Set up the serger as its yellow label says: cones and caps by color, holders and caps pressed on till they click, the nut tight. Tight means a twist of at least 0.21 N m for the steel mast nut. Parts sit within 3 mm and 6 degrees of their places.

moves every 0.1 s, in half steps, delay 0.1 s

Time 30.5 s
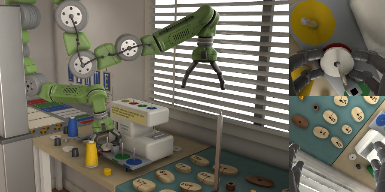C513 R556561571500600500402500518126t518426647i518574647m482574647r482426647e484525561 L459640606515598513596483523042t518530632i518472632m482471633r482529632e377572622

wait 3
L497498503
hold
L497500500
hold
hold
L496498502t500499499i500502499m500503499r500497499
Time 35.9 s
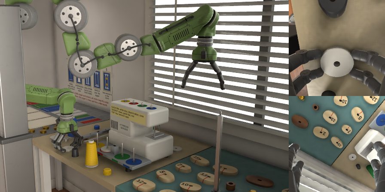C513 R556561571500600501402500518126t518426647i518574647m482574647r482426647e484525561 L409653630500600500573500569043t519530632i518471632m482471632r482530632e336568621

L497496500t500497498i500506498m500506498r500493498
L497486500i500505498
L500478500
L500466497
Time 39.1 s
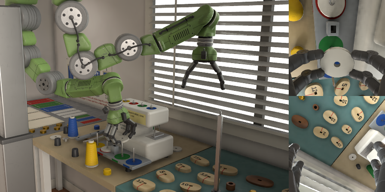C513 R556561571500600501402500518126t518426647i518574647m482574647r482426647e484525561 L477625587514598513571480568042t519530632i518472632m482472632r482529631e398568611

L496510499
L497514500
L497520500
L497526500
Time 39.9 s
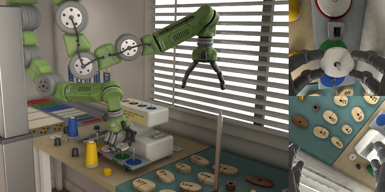C513 R556561571500600500402500518126t518426647i518574647m482574647r482426647e484525561 L477634587515598514571480568042t519530632i518472632m482472632r482529631e398570611

L497524500
L496522502
L497516500
L497510500
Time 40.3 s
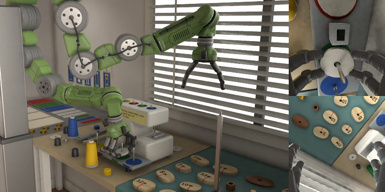C513 R556561571500600500402500518126t518426647i518574647m482574647r482426647e484525561 L477639587515598514571480568042t519530632i518472632m482472632r482529631e398571611

L497506500
L499504501
hold
L497500500
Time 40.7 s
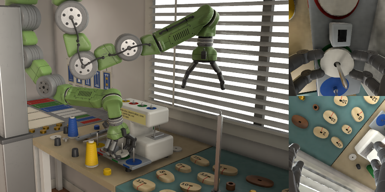C513 R556561571500600501402500518126t518426647i518574647m482574647r482426647e484525561 L477641587515598514571480568042t519530632i518472632m482472632r482529631e398571611

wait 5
Lr500494499
hold
hold
hold
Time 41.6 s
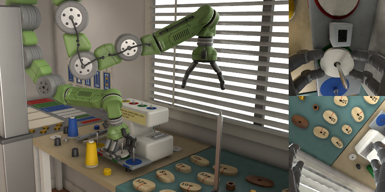C513 R556561571500600501402500518126t518426647i518574647m482574647r482426647e484525561 L477641587515598514571480568042t519530632i518472632m482472632r482529632e398571611

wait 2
Rt500503500i500497500m500497500r500503500 Lt500498500i500504499m500504499r500495499
Rt500508500i500492500m500492500r500508500 L497496500t500499500i500501500m500501500r500498500
Rt500512500i500488500m500488500r500512500 Lt500501500i500499500m500499500r500501500
Rt500511500i500489500m500489500r500511500 Lt500502500i500499500m500499500r500501500
Rt500508500i500489500m500489500r500511500 L497496500t500503500i500498500m500498500r500502500
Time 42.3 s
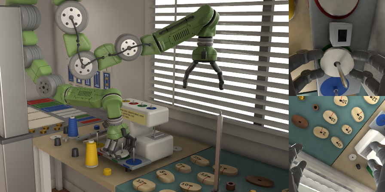C513 R556561571500600501402500518112t518436647i518564647m482564647r482436647e484525561 L477640587515598514571480568044t519530632i518470632m482470632r482530632e398571611

Rt500506500i500489500m500489500r500511500 Li500497500m500497500r500503500
Rt500505500i500489500m500489500r500511500 L497488500t500504504i500493504m500494504r500506504
Rt500505500i500489500m500489500r500511500 L497480500m500494504
Rt500507499i500489496m500489496r500511496 L496466502i500496503r500503503
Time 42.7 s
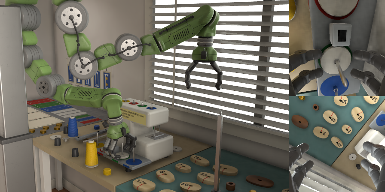C513 R556561571500600501402500518091t518444647i518551647m482551647r482449647e484525561 L477639587515598514571480568052t519534634i518466634m482466634r482535634e397571611

R496500502500498500500t500508499i500489492m500489492r500511492 L489454506500498500500t500501500m500499501
R493508510500490500500t500509500i500491492m500491492r500509492 L471446516496492502500
R491522521500480500500t500509496i500495493m500495493r500505493 L454442528492488503500
R488536536500466500500t500509493i500498495m500498495r500502495 L437448545490484502500t500501500
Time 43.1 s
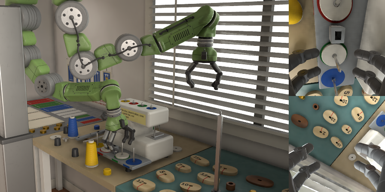C513 R556563572500600500401500513068t518454646i518538640m482538640r482462640e484526562 L473628589514598512568482571056t519536635i518464636m482464636r482536636e392570614

R485550550500454497500t500508491i500499497m500499497r500501497 L428456558492478503500t500500501
R483564561500442497500t500512498i500486495m500486495r500514495 L424468568490476504500t500500501
R482574568500434500500t500499501i500500499m500500499r500500499 L424480574493476504500
R482580571500428500500t500500498i500502501m500502501r500498501 L424494577496474504500
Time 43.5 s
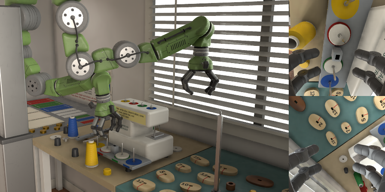C513 R553576584500600500403500475048t518466639i518530634m482530634r482470634e481535566 L458620602511599506557489582056t519536636i518464636m482464636r482536636e376572622

R480582573501426499500t500497497i500507502m500507502r500493502e485534524 L427504576497474503500
R479584574501426499500t500500496 L429512579499476501500
R479584574501428499500 L434516583499476501500
R479584574501428499500 L441520590500476503500
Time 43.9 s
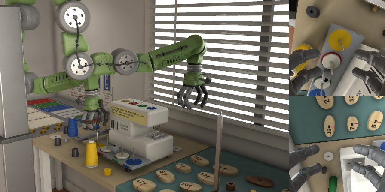C513 R550594600499600500431499428056t518464637i518536636m482536636r482464636e479542572 L443621619509599505541492591056t519536636i518464636m482464636r482536636e360572626

R479584574501426499500 L450520593500478503500
R477586573501426499500 L457522594500480503500
R477586570501428499500 L464522593499480501500
R476584566501430499500 L469520584500482503500
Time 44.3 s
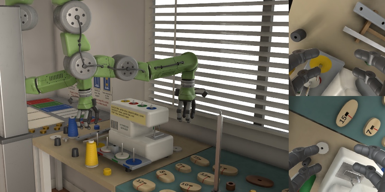C513 R545613616499600499480499402056t518464636i518536636m482536636r482464636e479548579 L432625639507600504526494596056t519536636i518464636m482464636r482536636e353572622

R474584561501432499500 L473518574500484503500
R476578551503440500500 L480514561501486501500
R478570540503448500500 L485512547501490501500
R482556527503460497500 L489508531501494501500
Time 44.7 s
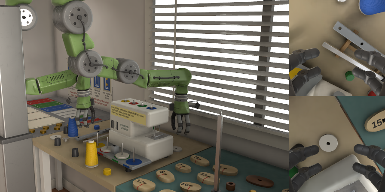C513 R540631629499600499527500404056t518464636i518536636m482536636r482464636e480551586 L428629654505600504515495599056t519536636i518464636m482464636r482536636e355572619

R486544517501470499500 L493504519
R492530509501480499500 L496500507
R496518504501488499500
hold
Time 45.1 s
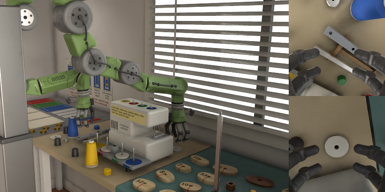C513 R538640632500600500547500412056t518464636i518536636m482536636r482464636e480553588 L427630658505600504513495599056t519536636i518464636m482464636r482536636e356572619

R499500499
L499500499500498500500
hold
hold
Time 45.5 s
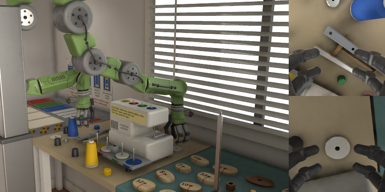C513 R538641633500600500548500412056t518464636i518536636m482536636r482464636e480553588 L427630658505600504512495599056t519536636i518464636m482464636r482536636e356572619

hold
hold
hold
R498498496 L500498497
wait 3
R500512500
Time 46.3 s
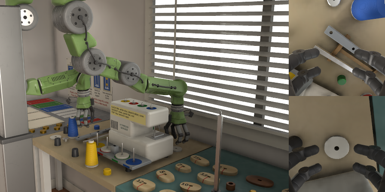C513 R538641632500600500548500412056t518464636i518536636m482536636r482464636e480553588 L427629657505600504512495599056t519536636i518464636m482464636r482536636e356572619

R501528501
R499538501
R499540501
R499532499
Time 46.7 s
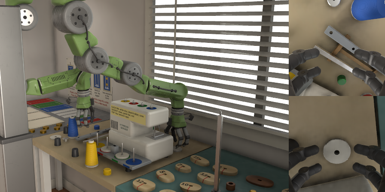C513 R538648632500600499548500412056t518464636i518536636m482536636r482464636e483553590 L427629657505600504512495599056t519536636i518464636m482464636r482536636e356572619

R499518499
R497508497
hold
hold
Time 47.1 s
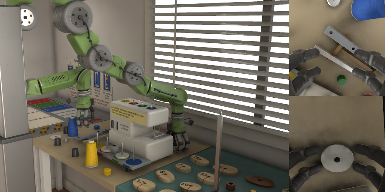C513 R538651633500600500548500412056t518464636i518536636m482536636r482464636e484554590 L427629657505600504512495599056t519536636i518464636m482464636r482536636e356572619

hold
R497504500500498500500t500502497i500497496m500497496r500503496
R497508500t500509495i500492495m500492495r500508495
R497508497t500506498i500499500m500499500r500501500
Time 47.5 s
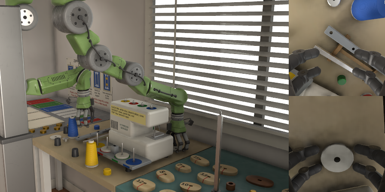C513 R538652633500600500548500412053t518465634i518534634m482534634r482466634e484553591 L427629657505600504512495599056t519536636i518464636m482464636r482536636e356572619

R497506497t500502500i500497501m500497501r500503501
Rt500501500i500495500m500495500r500505500
Rt500503499i500493499m500493499r500507499
R499502499 L500500500
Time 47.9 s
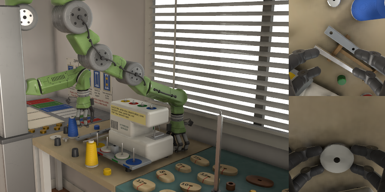C513 R538652633500600500548500412043t518470633i518529633m482530633r482470633e484553591 L427629657505600504512495599056t519536636i518464636m482464636r482536636e356572619

R499496499t500503498i500495497m500494497r500507497
R499486499
R499474499i500495498
R498460496501502499500i500496499m500495498r500506498
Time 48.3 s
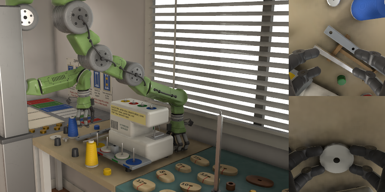C513 R538651633500600500548500412041t518471632i518528632m482529632r482471632e483554590 L427630658504600504512495599056t519536636i518464636m482464636r482536636e356572619

R501448490500506500500m500495499
R512442476501520501500
R525442457503536500500
R533452437503552497500
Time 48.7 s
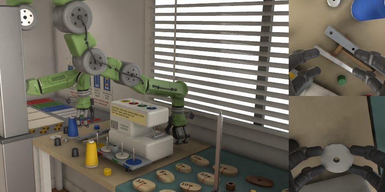C513 R540640629500600501539501408041t518471631i518528632m482528632r482471632e480554584 L427629657505600504512495599056t519536636i518464636m482464636r482536636e356572619

R539464421503564497500
R542476410504572498500
R542482404507574498500
R539488404507574498500
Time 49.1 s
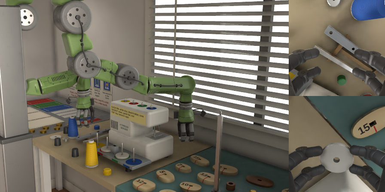C513 R549633612503600504490504401041t518471631i518528632m482528632r482471632e479556574 L427629657505600504512495599056t519536636i518464636m482464636r482536636e356572619

R538490409506572500500
R534490419506564500500
R528492430506554500500
R521494443506544500500e508494477
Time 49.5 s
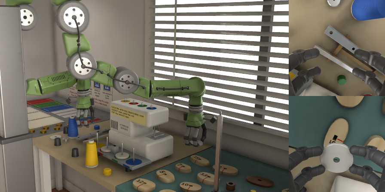C513 R557631593506600507443509419041t518471631i518528632m482528632r482471632e480557566 L427629657505600504512495599056t519536636i518464636m482464636r482536636e356572619

R517494456503534500500
R511496469501524499500
R504498482500514500500
R501496493500506500500
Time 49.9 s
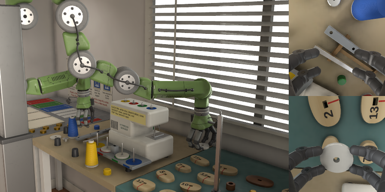C513 R561630584508599508425511435041t518471631i518528632m482528632r482471632e481556563 L427630657504600504512495599056t519536636i518464636m482464636r482536636e356572619

hold
hold
hold
hold
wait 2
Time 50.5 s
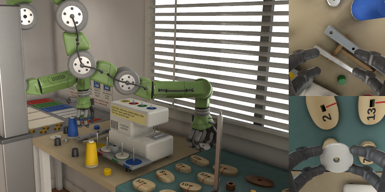C513 R562630584508599508424511436041t518471631i518528632m482528632r482471632e482556563 L427629657505600504512495599056t519536636i518464636m482464636r482536636e356572619

B496500500
B486501500
R496496499 B472503500
B459505500
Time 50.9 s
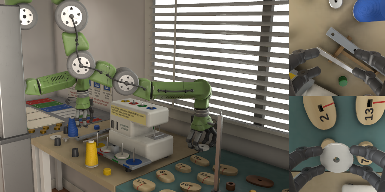C513 R558631581507599508424511435041t518471631i518528632m482528632r482471632e477556559 L424630655504600504512496599056t519536636i518464636m482464636r482536636e351572615

B449506500
B443507500
B441507500
B444507500
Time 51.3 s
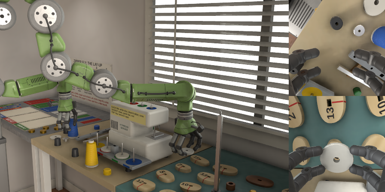C513 R537629565508599508424512436041t518471631i518528632m482528632r482471632e457556545 L402629639505600505512495599056t519536636i518464636m482464636r482536636e331572600

B451506500
B461504500
B474502500
B488501500
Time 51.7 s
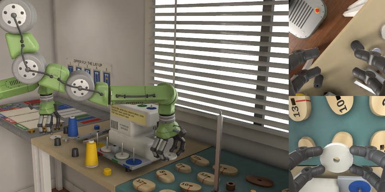C513 R523629554508599508424512436041t518471631i518528632m482528632r482471632e444556534 L388629628505600505512495599056t519536636i518464636m482464636r482536636e318572590

hold
hold
hold
hold
